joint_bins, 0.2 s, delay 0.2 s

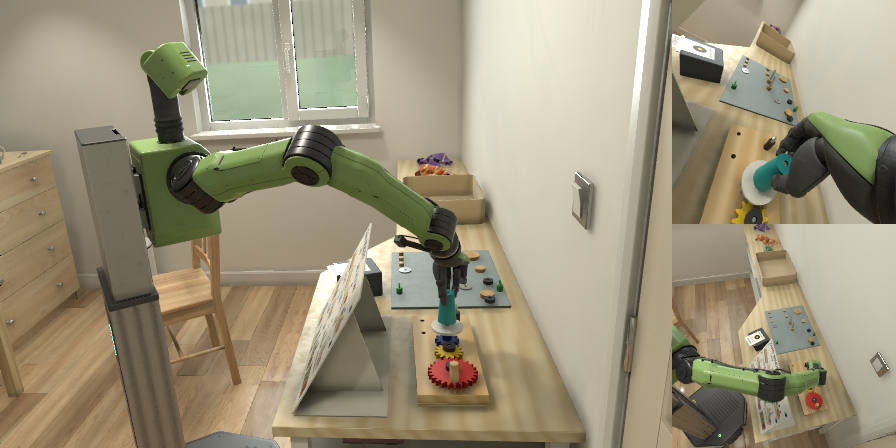R joints -46 119 77 35 93, 506 -474 158, 0 0 -100, 83 56 0, 24, tips 15 28 124, 24 66 126, 6 66 126, -10 43 55. Torso joints 664. Base. Camera -209 -1402 737, 41 85 -32, 89 -46 -6

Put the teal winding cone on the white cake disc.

127 127 132 120 133 25 128 128 128 128 128 128 128 128 128 128 128 128 128 128 128 128
